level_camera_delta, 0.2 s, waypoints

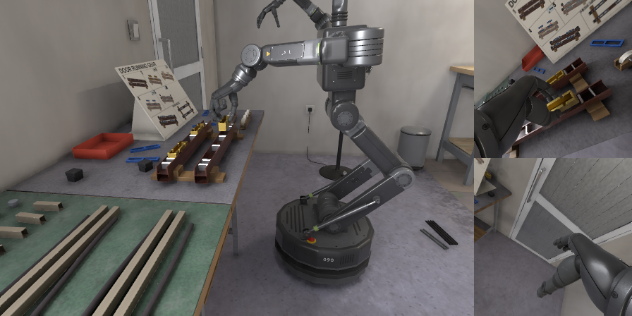R 191 -62 1888, 0 100 0, -99 0 16, 96, tips 15 -12 123, 21 106 124, 4 106 125, -13 107 122, -28 104 102. L -49 252 957, -1 100 -2, 99 1 -15, 19, tips 14 -29 124, 24 -63 125, 7 -64 125, -10 -43 56, -22 -42 51. Base. Camera 1196, -1 38 92, 100 3 0

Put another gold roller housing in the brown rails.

R500500500500500500500 L501500500500500500485t503477492i498511496m499511495r500500500l500500500 B500500500
